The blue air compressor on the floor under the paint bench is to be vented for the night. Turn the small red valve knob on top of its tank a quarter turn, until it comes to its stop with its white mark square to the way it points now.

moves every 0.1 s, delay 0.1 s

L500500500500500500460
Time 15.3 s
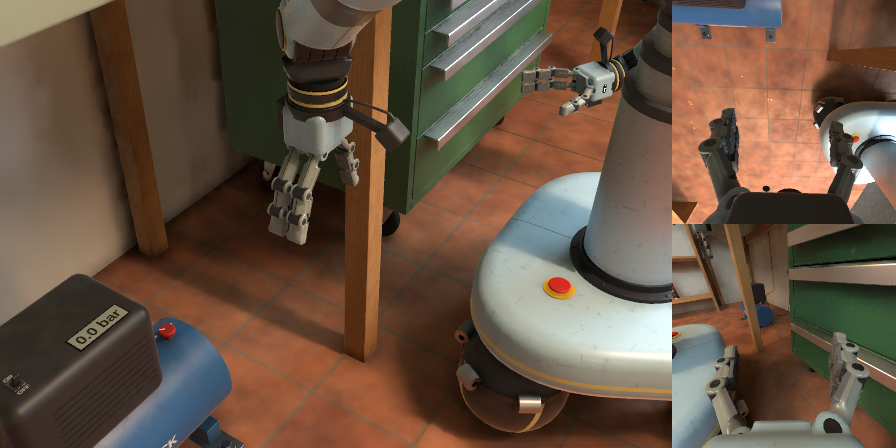C538 R599673574408507462462503593104e662598559 L495633432500600501557499582104e516526372

L496502501501498501460
L490505503504494504460
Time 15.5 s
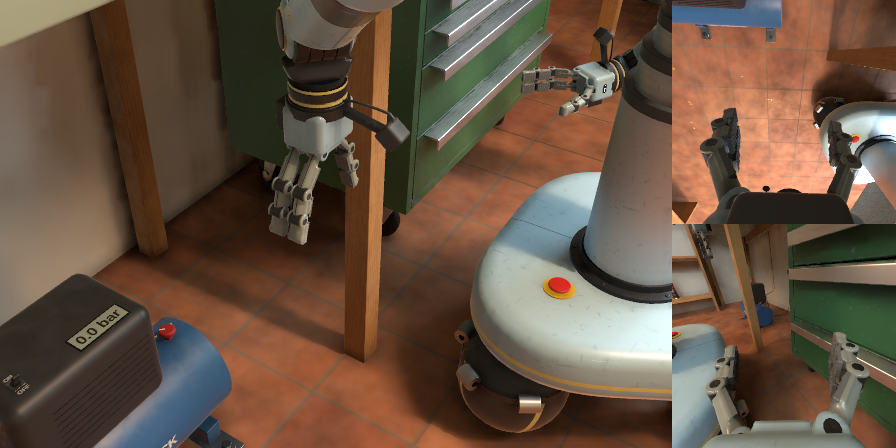C538 R599673574408507462462503593104e662598559 L495633432500600501557499582097e516527372

L481510507506489507460
L472515510508485510460
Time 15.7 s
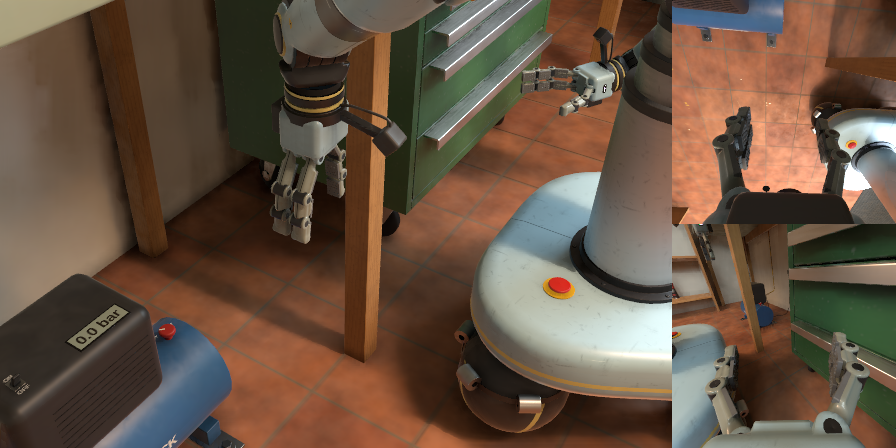C538 R599673574408507462462503593104e662598559 L493634433496600504553498585072e519531370

L464522515509480512473
L456527517508476512500
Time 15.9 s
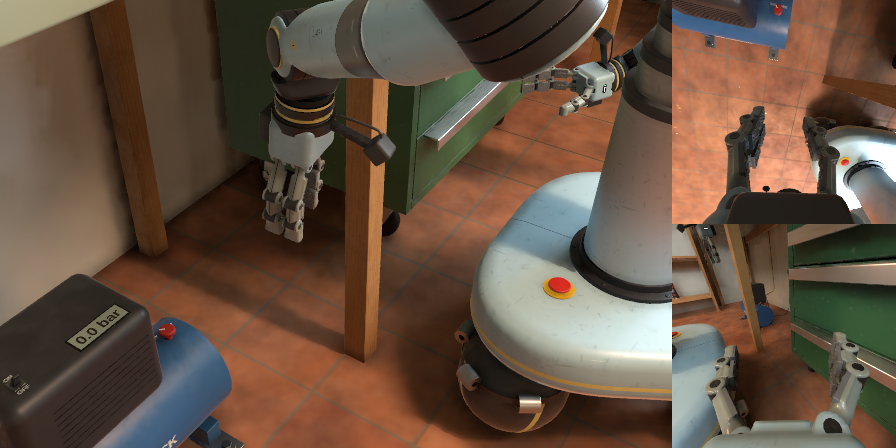C538 R599673574408507462462503593104e662598559 L486637435489599509542496590043e528543368

L453531521506473511500
L453532522505473509500
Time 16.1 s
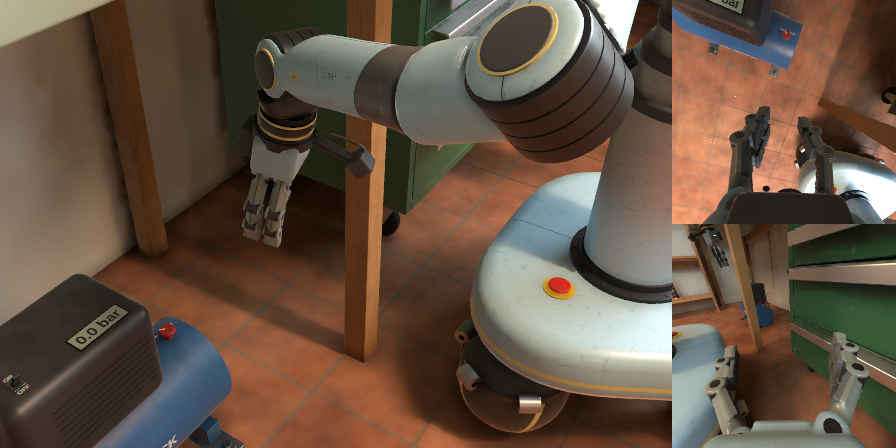C538 R599673574408507462462503593104e662598559 L477643439480597512526493596038e537561372

L454533523503473507500
L455534522503473505500
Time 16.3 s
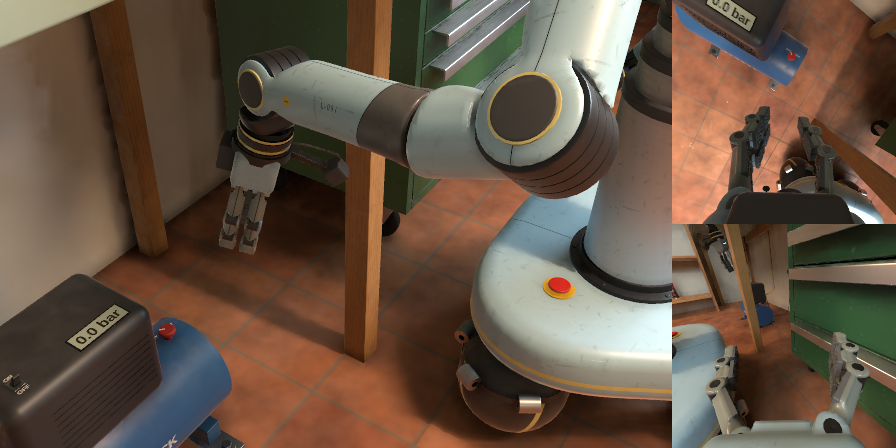C538 R599673574408507462462503593104e662598559 L467650443473596511508491599038e542577383

L456536522503474504500
L458538521504474503500
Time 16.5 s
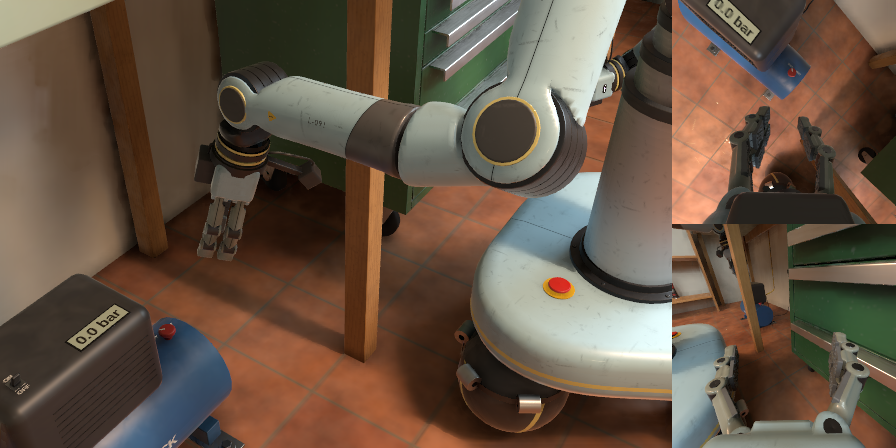C538 R599673574408507462462503593104e662598559 L458657448470595508490489599038e542588396

L463537519505476503500
L469535516505478502500
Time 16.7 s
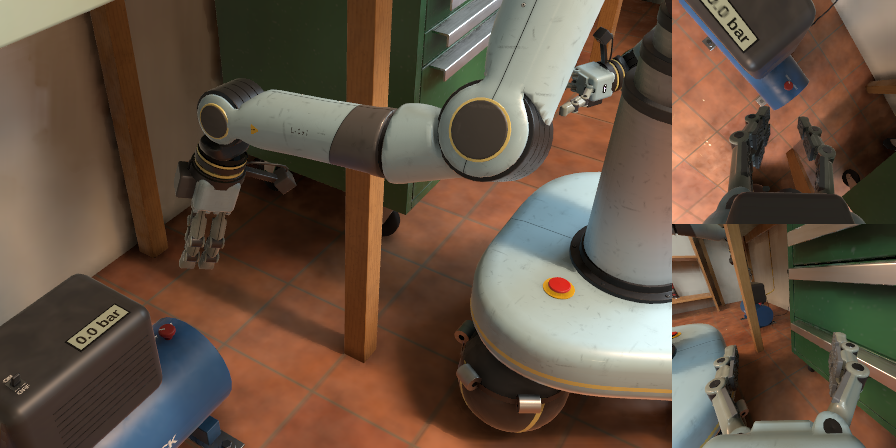C538 R599673574408507462462503593104e662598559 L450665452468594505473486595038e539594410

L476531511504482502500
L483526507504486502500
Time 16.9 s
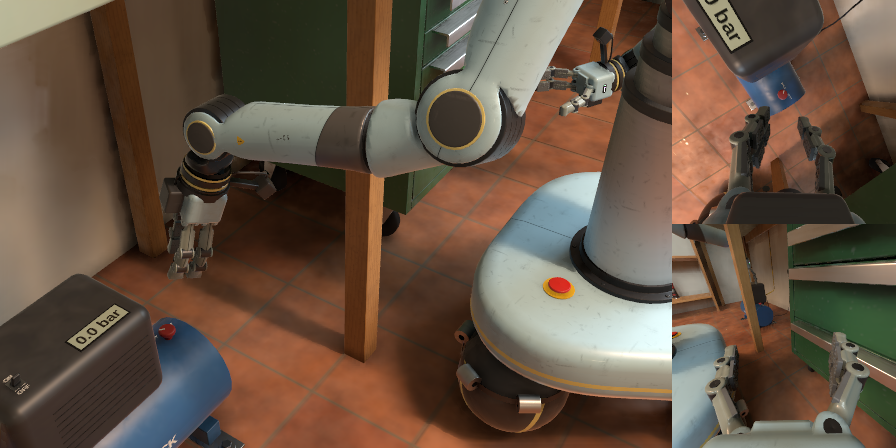C538 R599673574408507462462503593104e662598559 L444672455466594504459482590038e534596420

L490519504503490502500
L494511501502494501500
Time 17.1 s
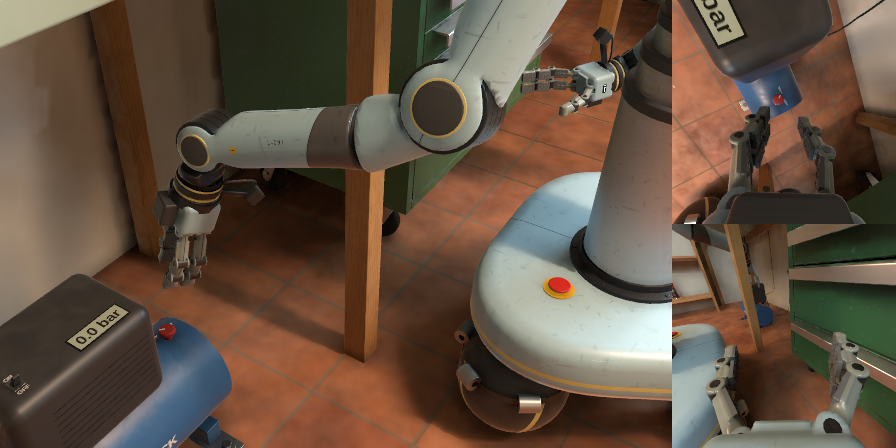C538 R599673574408507462462503593104e662598559 L441677457465594503452479585038e531596426

L498505501501497501500
L499502500
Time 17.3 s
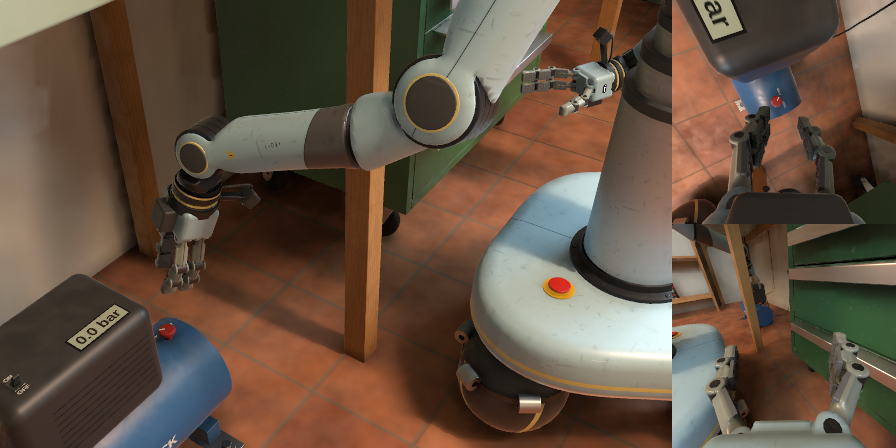C538 R599673574408507462462503593104e662598559 L440679457465594503449478583038e529595429

hold
hold
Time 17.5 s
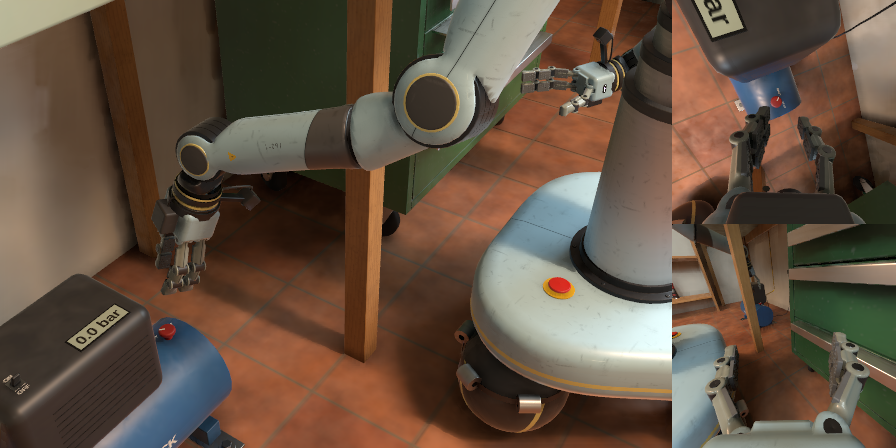C538 R599673574408507462462503593104e662598559 L440680457464593503449478583038e529595429

L500499499
R500499500 L500501499
R500498500e509502497 L500505499e499505500
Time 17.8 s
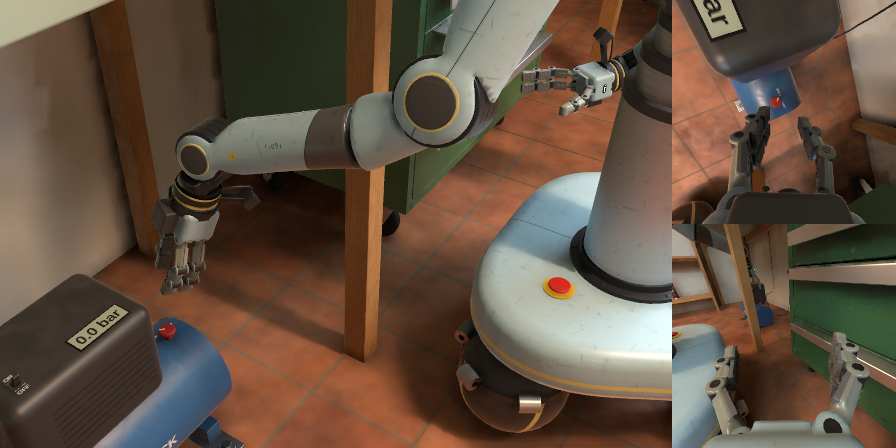C538 R599673574408507462462503593104e662598559 L440680457464593503449478583038e529595429

Re516504495 L501510499e500510500
Re520507494 L502514499499499499500e500516499
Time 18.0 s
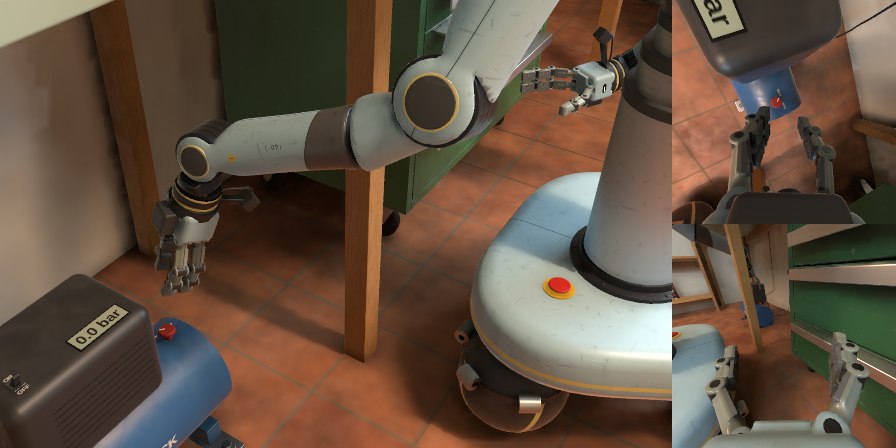C538 R599672574408507462462503593104e663598559 L439680457464593503449478583038e529596429

R500499501e522508495 L501516499e500519498
Re523509496 L500518500500500500500e500521498
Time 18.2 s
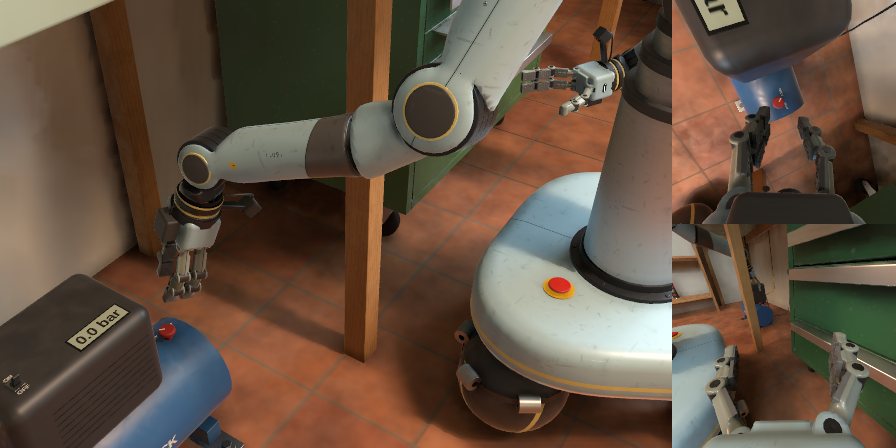C538 R599672574408507462462503593104e667600558 L440683457465594502448478583038e529599429

Re522508497 L500520500e500522497
Re520508498 L500519500e500522497
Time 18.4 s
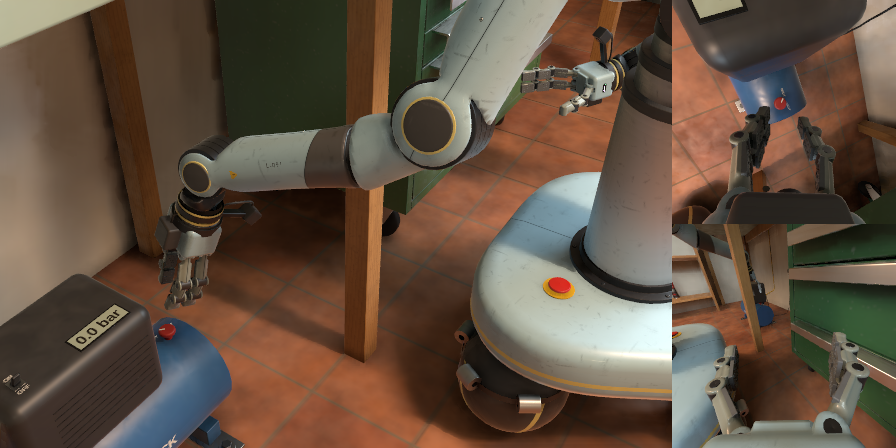C538 R599673574408507462462503593104e671602557 L440687457465594502448479583038e529603429

Re517507500 L500518501e500521498
R501500500e514506501 L500515500e500519498
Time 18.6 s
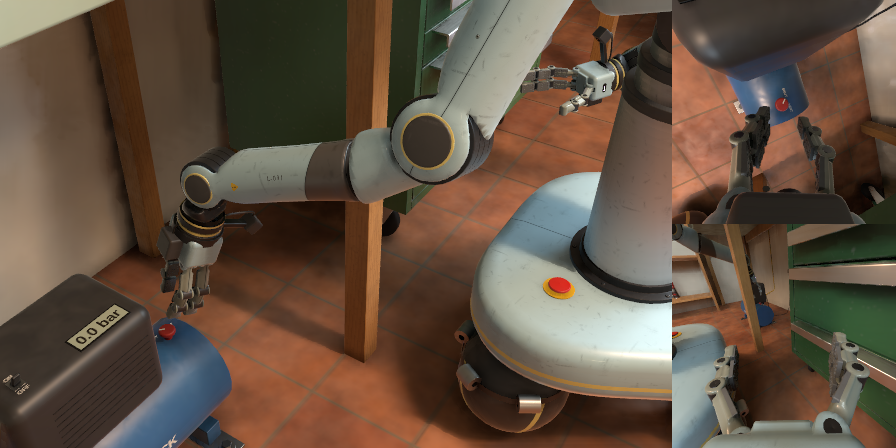C538 R599673574408508462462503593104e676603556 L440692457465594502448479583038e529608428

Re511505501 L499512501e500515498
L498508500e499511499
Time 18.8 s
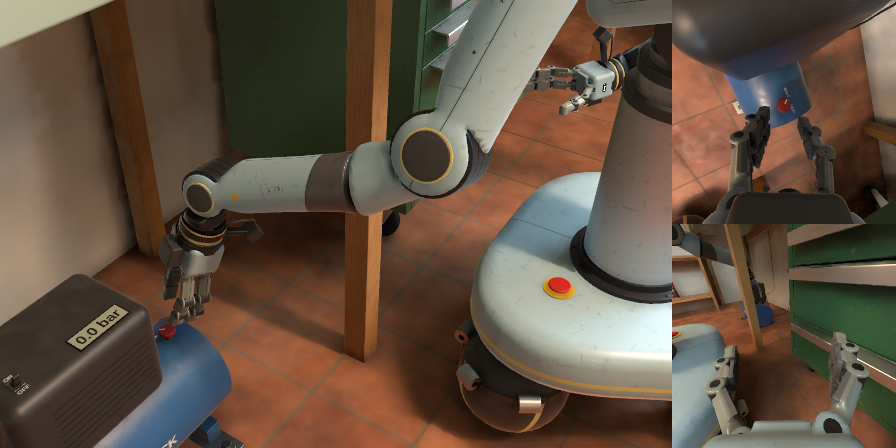C538 R599672574408507462462503593104e679604557 L440695457465594502448479583038e529612428

L498503501
hold
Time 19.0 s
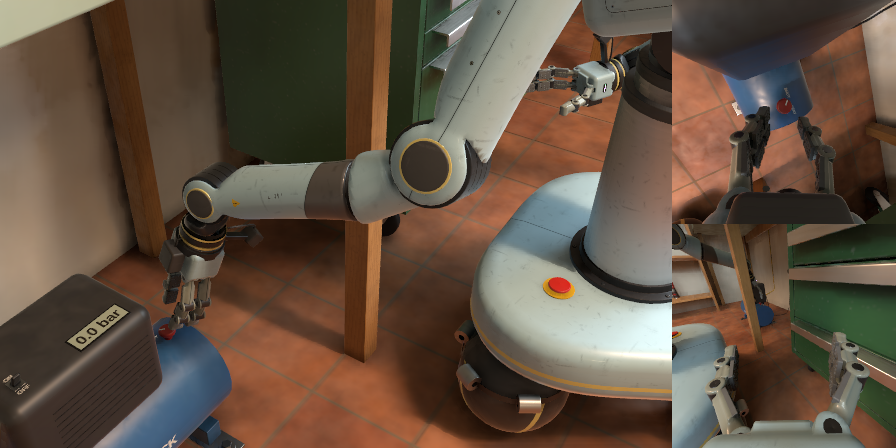C538 R599673574408507462462503593104e681605557 L440697457465594502448479583038e529614427

hold
hold
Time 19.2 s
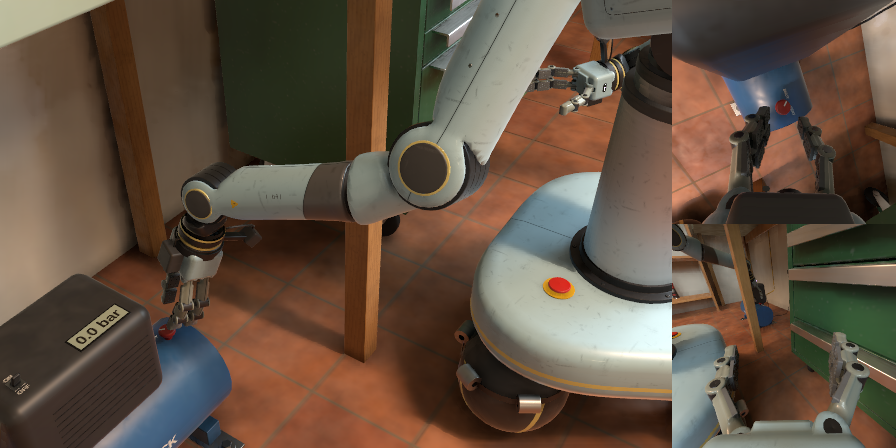C538 R599672574408507462462503593104e681605557 L439697457465593502448478583038e529614427

hold
hold
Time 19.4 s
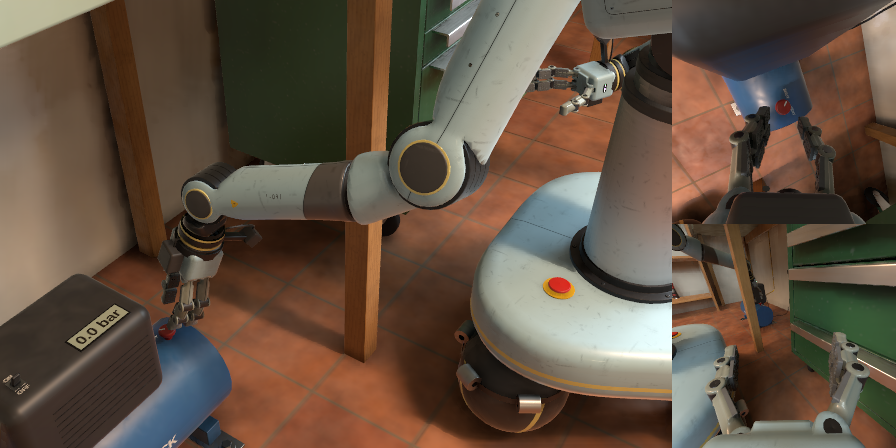C538 R599673574408507462462503593104e681605557 L439697457465594502448478583038e529614427

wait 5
L499501500
L496508499
L493515498500500501500
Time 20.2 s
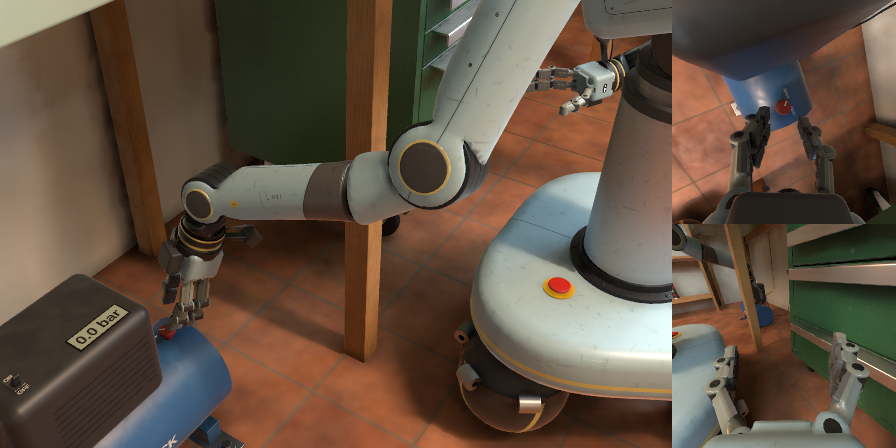C538 R599673574408507462462503593104e681605557 L439697457465594502448478583038e529614428

L492519498
L492518499
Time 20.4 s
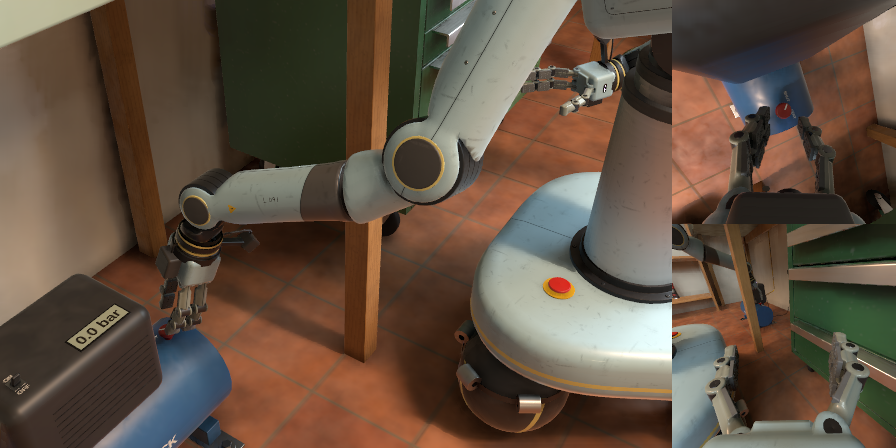C538 R599673574408507462462503593104e681605557 L438700457464593502449478583038e527614430

L493514500
L496510500
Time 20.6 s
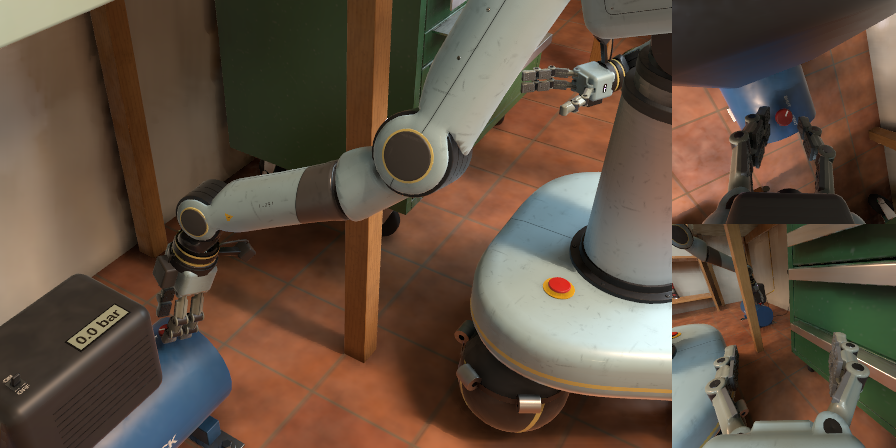C538 R599673574408507462462503593104e681605557 L436704457464593502449478583038e524613433

hold
L500502500
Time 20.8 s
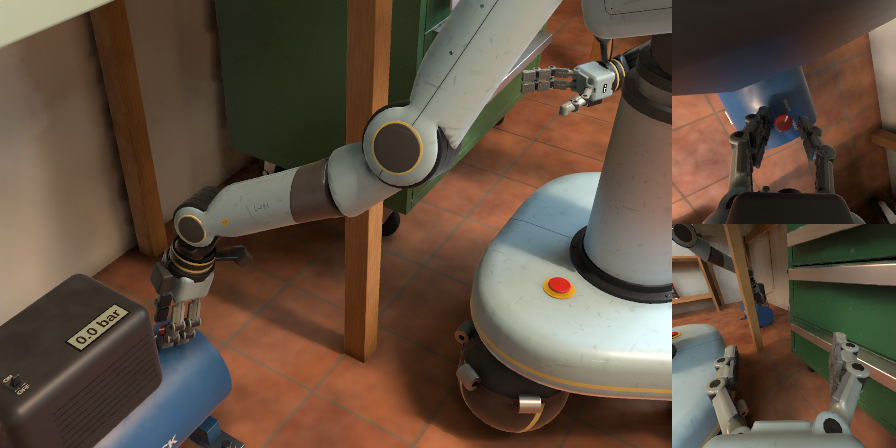C538 R599673574408507462462503593104e681605557 L435706457464593502449478583038e521612435

hold
hold
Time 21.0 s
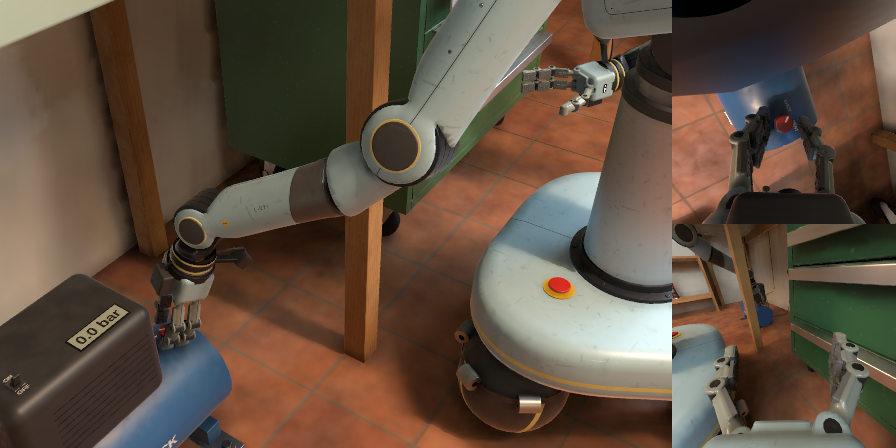C538 R599673574408507462462503593104e681605557 L435707457464593502449478583038e521612436

L500499500500500500480
hold
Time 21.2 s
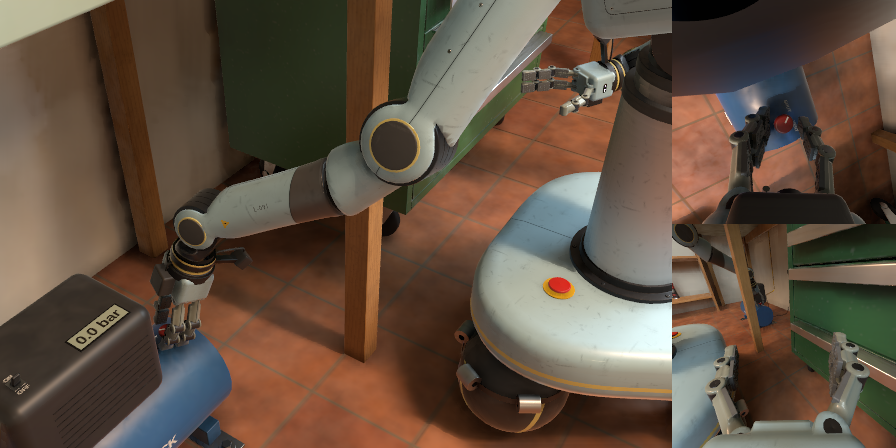C538 R599673574408507462462503593104e681605557 L435707457464593502449478583038e521612436

hold
hold
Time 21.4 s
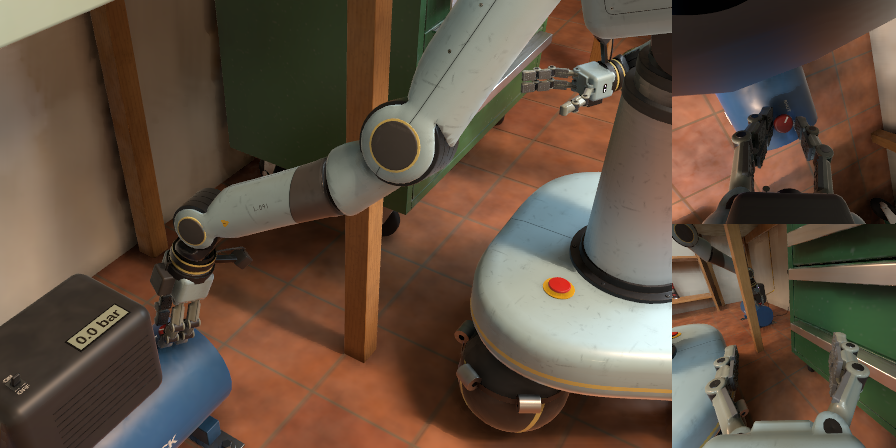C538 R599673574408507462462503593104e681605557 L435707457464593502449478583025e521612436

hold
hold
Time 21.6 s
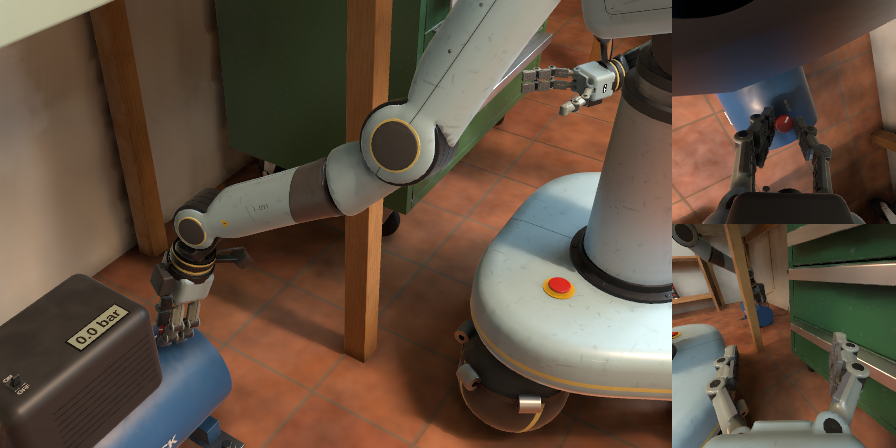C538 R599673574408507462462503593104e681605557 L435707457464593502449478583025e521612436

L500500499500502500490
L500500499496512500500
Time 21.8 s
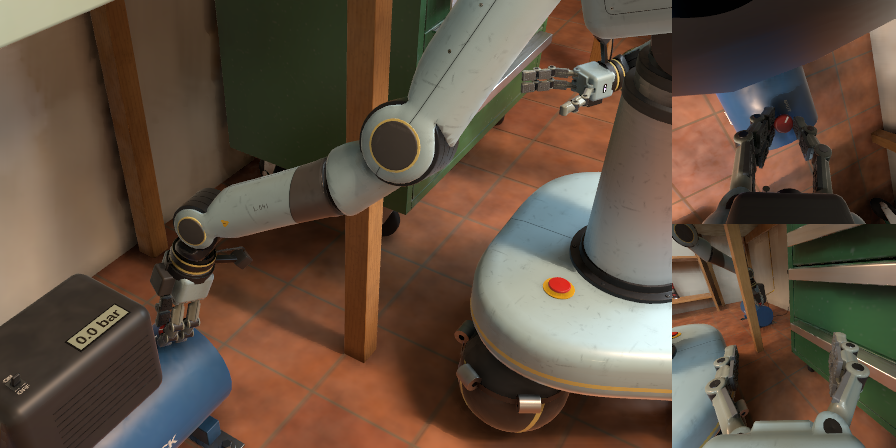C538 R599673574408507462462503593104e681605557 L435707457464593502449478583025e521612436

L500500499491525501500
L500500499484539501500
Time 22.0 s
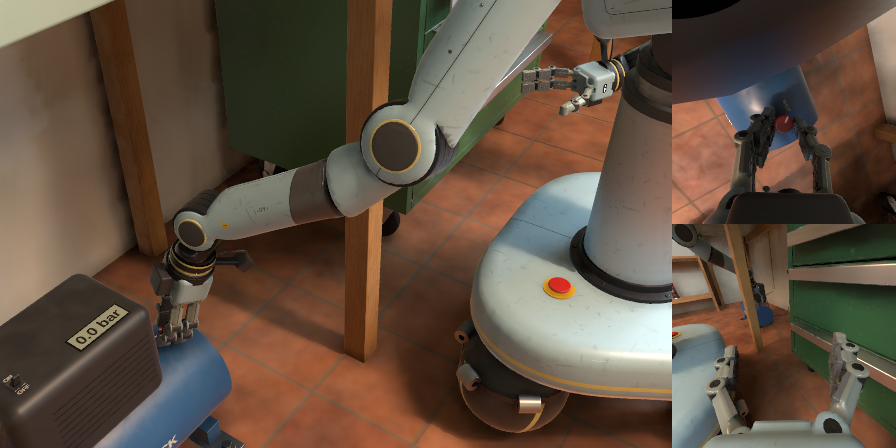C538 R599673574408507462462503593104e681605557 L435707457464593505458479588025e521612435

L500500499479547501500
L500501499477552501500
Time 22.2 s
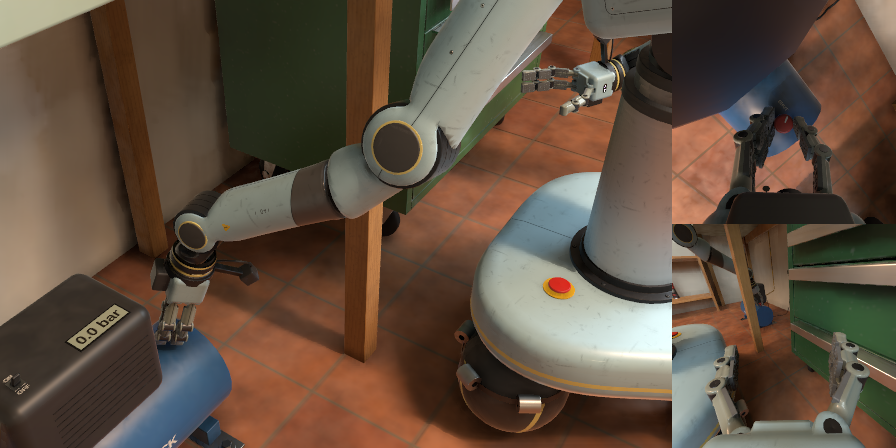C538 R599673574408507462462503593104e681605557 L435707457464593505486489598025e522612435

L500500499476553502490
L500499499477553502500
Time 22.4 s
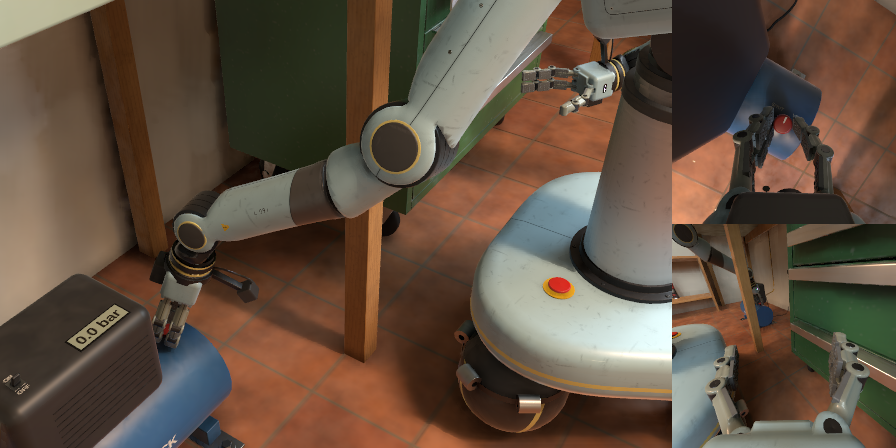C538 R599673574408507462462503593104e681605557 L435707457464593505523503597028e521612435

L499499498477552502500
L499498498479549501500
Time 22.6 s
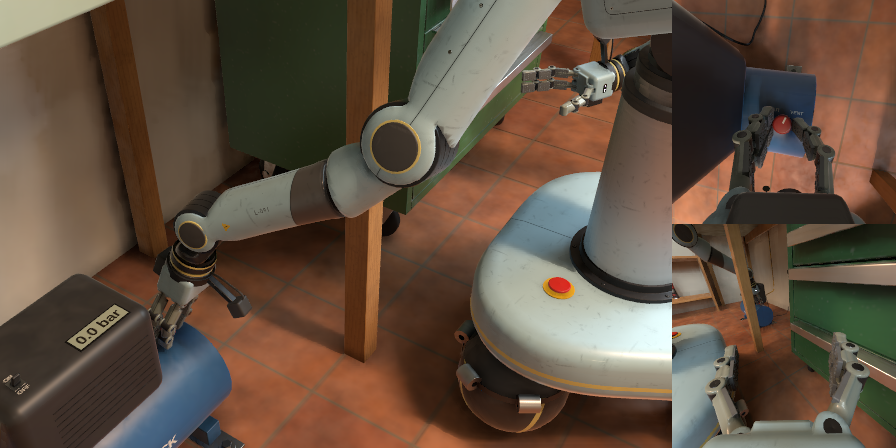C538 R599673574408507462462503593104e681605557 L435707457464593505556517581029e521612435

L499498498481544502500
L498497498485535502500
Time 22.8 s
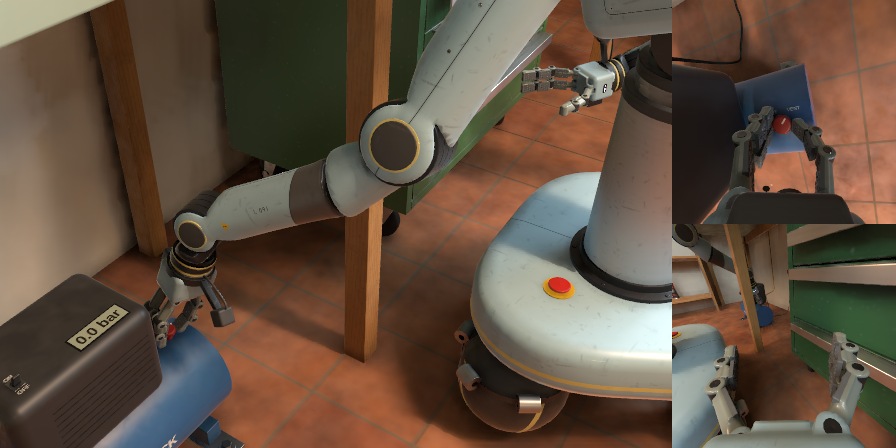C538 R599673574408507462462503593104e681605557 L435708457465594504579527555029e521612436

L498497500489526502500
L499498500493515501500
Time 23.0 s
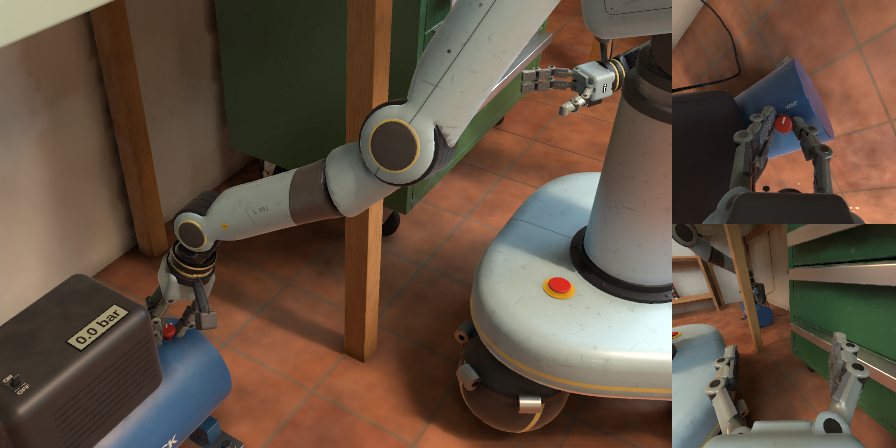C538 R599673574408507462462503593104e681605557 L435707456464593503588533533024e521612436

hold
hold
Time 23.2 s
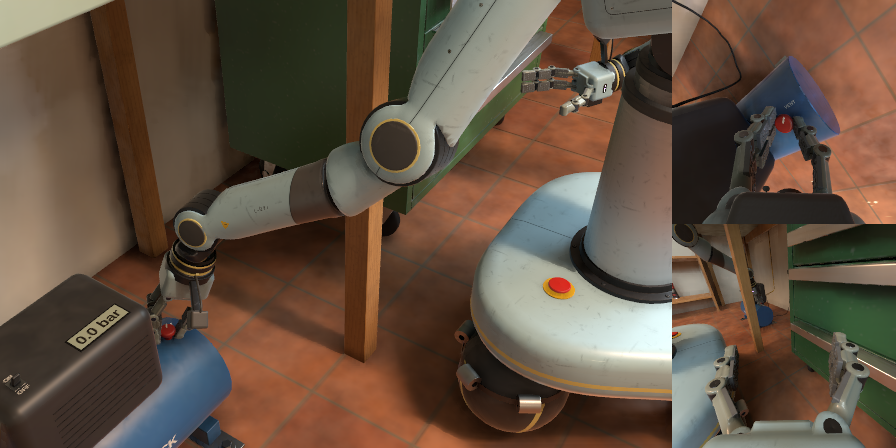C538 R599673574408507462462503593104e681605557 L435707456464593502591535524023e521612436

L500499500500501500492
hold
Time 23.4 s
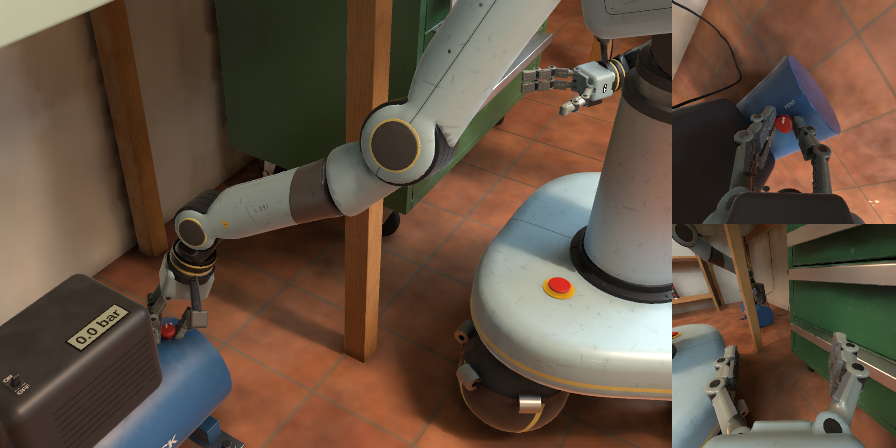C538 R599673574408507462462503593104e681605557 L435707456464593502591535524023e521612436

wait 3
L500498500
hold
hold
L500498500500500500523
